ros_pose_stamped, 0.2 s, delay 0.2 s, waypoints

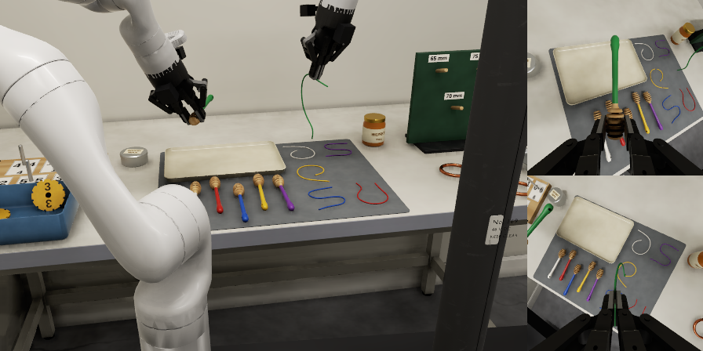R 641 44 1075, 19 23 -95, 53 -84 -10, 1. L 589 322 999, 39 -34 -86, -27 -93 25, 24. Camera -489 247 1348, 90 -6 -42, -8 -100 -1
right_pose: {position: {x: 0.6410, y: 0.0436, z: 1.0748}, orientation: {x: -0.952, y: -0.267, z: -0.124, w: 0.088}}
right_gripper: {position: 0.0015}
left_pose: {position: {x: 0.5890, y: 0.3218, z: 0.9990}, orientation: {x: 0.957, y: -0.107, z: 0.220, w: 0.155}}
left_gripper: {position: 0.0241}

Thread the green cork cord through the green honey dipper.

right_pose: {position: {x: 0.6549, y: 0.0927, z: 1.0948}, orientation: {x: -0.948, y: -0.250, z: -0.161, w: 0.117}}
right_gripper: {position: 0.0000}
left_pose: {position: {x: 0.5824, y: 0.3023, z: 1.0140}, orientation: {x: 0.854, y: -0.393, z: 0.333, w: 0.072}}
left_gripper: {position: 0.0000}
